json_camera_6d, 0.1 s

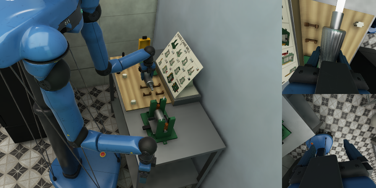R 14 359 1075, -6 68 73, -12 72 -68, 94. L 41 -118 1611, -6 68 73, -96 17 -23, 56. Base. Camera 1253, 6 -68 -73
{"right": {"position": [0.014, 0.359, 1.075], "rotation": [0.991, 0.127, -0.036, -0.118, 0.725, -0.679], "gripper": 0.094}, "left": {"position": [0.041, -0.118, 1.611], "rotation": [0.278, 0.716, -0.641, -0.959, 0.167, -0.229], "gripper": 0.056}, "base": [0.000, 0.000, 0.000]}

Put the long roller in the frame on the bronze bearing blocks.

{"right": {"position": [0.013, 0.360, 1.074], "rotation": [0.991, 0.127, -0.037, -0.118, 0.726, -0.678], "gripper": 0.094}, "left": {"position": [0.049, -0.138, 1.553], "rotation": [0.277, 0.716, -0.641, -0.959, 0.168, -0.227], "gripper": 0.046}, "base": [0.000, 0.000, 0.000]}
